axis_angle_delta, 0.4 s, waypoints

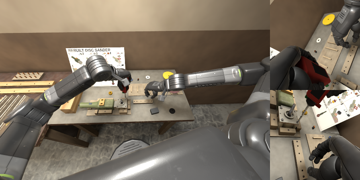R 356 -221 113, 0 0 -100, 82 57 1, 13, tips 15 33 125, 24 61 126, 7 61 125, -9 41 66, -21 39 59. L 402 -71 222, 1 0 -100, -63 78 -1, 36, tips 15 -21 124, 20 -71 126, 5 -71 125, -12 -70 121, -28 -67 109. Base. Head -17 53. Camera 63 -24 641, 56 -18 -81, -30 -95 0

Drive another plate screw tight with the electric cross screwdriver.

right position: 0.0 0.0 0.0; gripper: 1.3; thumb: 0.0 0.0 0.0; index: 0.0 0.1 0.0; middle: 0.0 0.0 0.0; ring: 0.0 0.0 0.0; little: 0.0 0.0 0.0
left position: 0.0 0.1 -0.6; rotation: 0.45 0.79 -0.42 0.7; gripper: 2.0; thumb: 0.1 -3.6 -1.3; index: 0.0 2.0 -0.5; middle: -0.1 1.0 -0.3; ring: 0.1 0.8 -0.2
base: 0.0 0.0 0.0
